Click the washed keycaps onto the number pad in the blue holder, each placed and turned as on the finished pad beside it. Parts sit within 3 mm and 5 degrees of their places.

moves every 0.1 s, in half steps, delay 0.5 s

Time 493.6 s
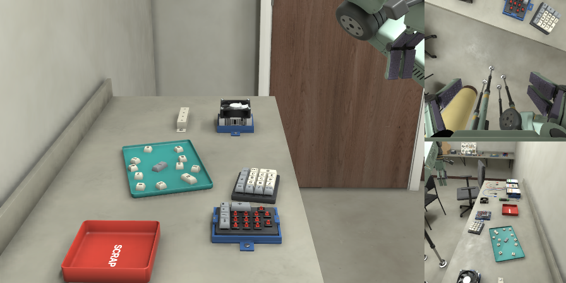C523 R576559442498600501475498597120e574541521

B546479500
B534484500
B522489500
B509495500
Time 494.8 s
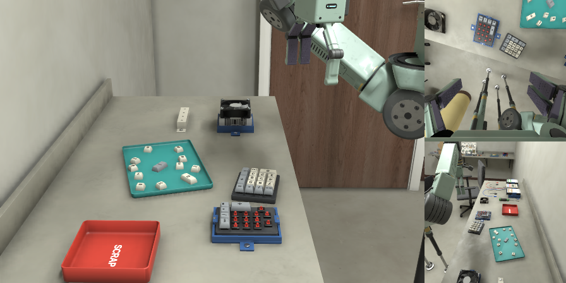C523 R541559466498600501475498597120e540541545

R453524534496502509500
R439530542496502513500e516526556
R427536552495502517500e530524569
R422538557495500517500e542522573
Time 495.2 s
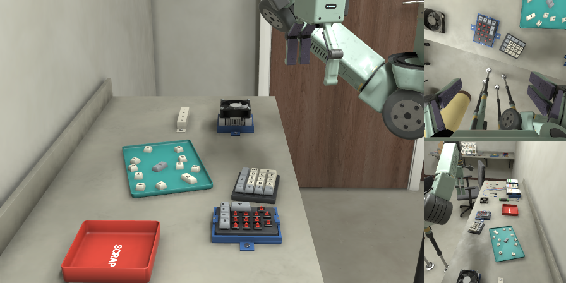C523 R540560467497600501475498597120e540542546

R420542559495500517500e542526569
R415542562494502519500
R418542560494502519500
R416542560494502521500e541532554
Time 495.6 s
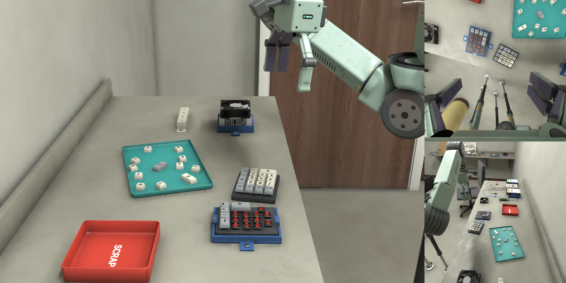C523 R528566476488599498476499597120e543547557

R416542558494502521500e546526551
R418540560496502520500e533540545
R418542558496502520500
R418542558494502519500
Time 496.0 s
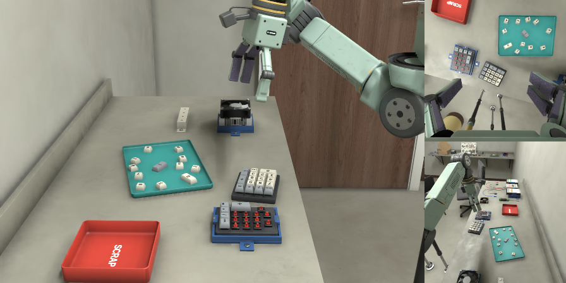C523 R511575489475597495477500597120e550556570

R429536552495502517500
R441530542497502516500
R456522529498502512500
R470514521499500508500
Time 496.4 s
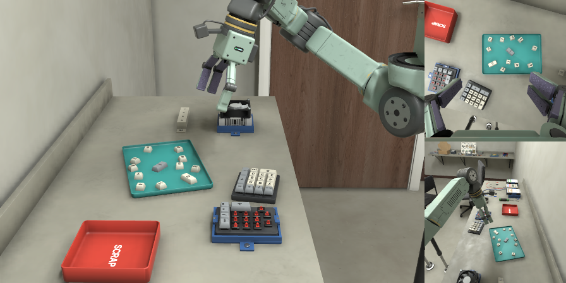C523 R493584502462592492478499598120e557564579

R486506510
R495502503
hold
hold
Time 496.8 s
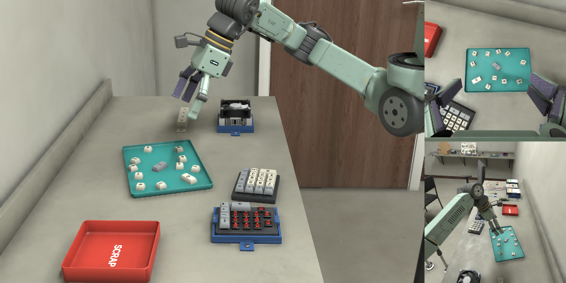C523 R481591512453587490479500598120e560573584

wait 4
R500504500500492498460
R502510502501480494460
R501516506502468490460
R501518508504460489460
R501522508508452487460
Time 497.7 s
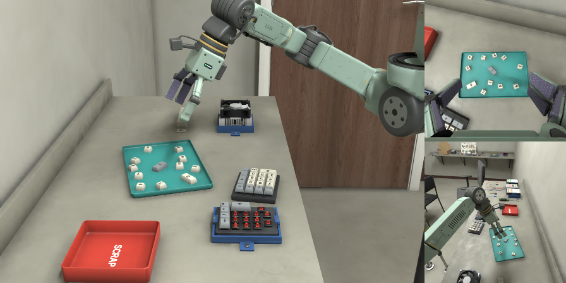C523 R479592513451587490479500598120e561574584

R501526508509446485460
R501526508511444486460e476522487
R502526509512444488460
R503526507514446490460
